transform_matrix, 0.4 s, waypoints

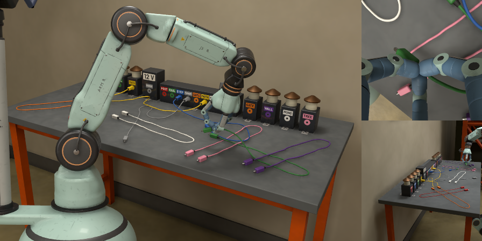R 151 -407 73, 20 27 -94, -39 -86 -33, 1, tips 0 -11 131, 6 0 134, -9 2 133. Base. Camera -1051 -278 582, 93 -1 -37, -1 -100 2
matrix: 0.901 -0.386 0.195 0.151 -0.428 -0.862 0.272 -0.407 0.063 -0.328 -0.942 0.073; gripper: 0.001; thumb: 0.000 -0.011 0.131; index: 0.006 0.000 0.134; middle: -0.009 0.002 0.133
base: 0.000 0.000 0.000

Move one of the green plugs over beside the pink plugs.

matrix: 1.000 0.026 0.003 0.108 0.025 -0.975 0.223 -0.428 0.008 -0.223 -0.975 0.082; gripper: 0.000; thumb: 0.000 -0.008 0.130; index: -0.005 -0.003 0.127; middle: 0.001 0.000 0.127
